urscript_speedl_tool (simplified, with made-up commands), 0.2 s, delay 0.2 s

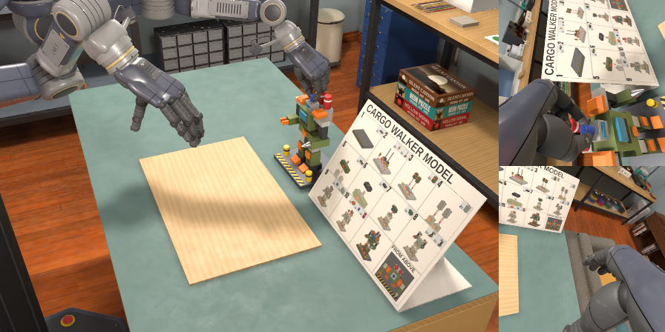R -150 503 809, 0 100 0, 97 0 -25, 96, tips 15 -12 123, 21 106 124, 4 106 125, -13 107 122, -28 104 102. L 162 677 1251, 19 97 17, -67 0 74, 1, tips 12 -34 124, 16 -56 125, 6 -44 70, -10 -40 62, -21 -40 56. Base. Camera 914, 0 59 81, 100 1 0

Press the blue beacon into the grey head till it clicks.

right: speedl(in_tool([0.000, 0.000, 0.000, 0.00, 0.00, 0.00]), a=5)
right: rq_move(0)
right: set_thumb([0.000, 0.000, 0.000])
right: set_index([0.000, 0.000, 0.000])
right: set_middle([0.000, 0.000, 0.000])
right: set_ring([0.000, 0.000, 0.000])
right: set_little([0.000, 0.000, 0.000])
left: speedl(in_tool([0.000, 0.000, 0.000, 0.00, 0.00, 0.00]), a=5)
left: rq_move(255)
left: set_thumb([0.000, 0.000, 0.000])
left: set_index([0.000, 0.000, 0.000])
left: set_middle([0.000, 0.000, -0.009])
left: set_ring([0.001, -0.004, -0.007])
left: set_little([-0.004, -0.001, -0.009])
set_base([0.000, 0.000, 0.00])
